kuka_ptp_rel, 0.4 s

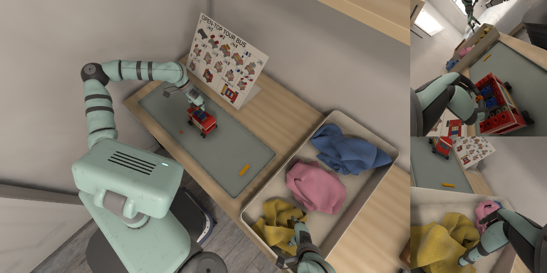R joints 78 128 -77 135 118 -36 3, 393 -362 134, 0 1 -100, 88 48 0, 53, tips 13 -5 105, 13 84 105, 5 36 62. L joints 94 88 -80 109 144 -61 -30, 495 226 140, 0 -2 -100, -23 97 -2, 5, tips 15 -26 91, 15 -50 92, 5 -38 53. Torso joints 153. Base. Camera 227 -146 897, 24 31 -92, 72 -69 -4

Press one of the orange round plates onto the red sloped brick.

R: PTP_REL {A1 0.05, A2 0.15, A3 -0.09, A4 0.00, A5 0.20, A6 0.01, A7 -0.28}
R: GRIP(52.7)
L: PTP_REL {A1 0.34, A2 -12.32, A3 2.06, A4 -8.17, A5 2.83, A6 -6.46, A7 -4.65}
L: GRIP(0.0)
